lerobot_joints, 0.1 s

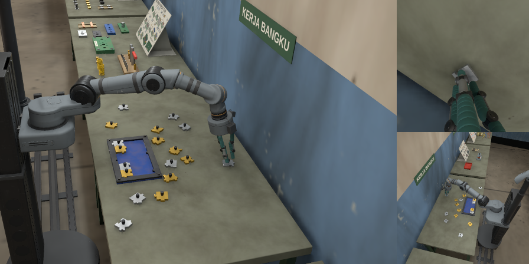R joints -10 31 67 40 -17 68 53, 768 -169 33, 25 -6 -96, -96 5 -26, 24. Torso joints 759. Base. Camera 218 -1612 1074, 24 82 -52, 97 -24 6
{"j1.pos": -10.4, "j2.pos": 30.9, "j3.pos": 66.7, "j4.pos": 40.1, "j5.pos": -16.6, "j6.pos": 68.3, "j7.pos": 53.2, "grip.pos": 19, "t1.pos": 758.5, "forward.pos": 0.0, "left.pos": 0.0, "turn_left.pos": 0.0}

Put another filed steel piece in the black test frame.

{"j1.pos": -10.9, "j2.pos": 31.8, "j3.pos": 67.4, "j4.pos": 40.5, "j5.pos": -15.4, "j6.pos": 66.7, "j7.pos": 53.0, "grip.pos": 16, "t1.pos": 758.6, "forward.pos": 0.0, "left.pos": 0.0, "turn_left.pos": 0.0}
